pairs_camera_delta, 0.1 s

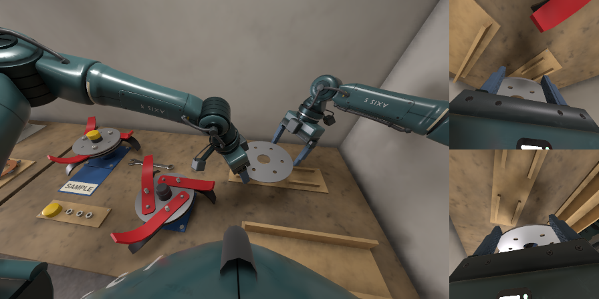R 200 5 518, -30 78 55, 42 63 -66, 99. L 41 58 467, 29 59 76, -42 -63 65, 74. Base. Camera 527, 0 -73 -69

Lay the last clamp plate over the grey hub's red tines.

R: position x=-53 y=+9 z=-14 rotation rx=-0.4 ry=-1.4 rz=+0.3 grip=-1 | L: position x=-44 y=+4 z=-10 rotation rx=+0.3 ry=+0.4 rz=-0.8 grip=-1
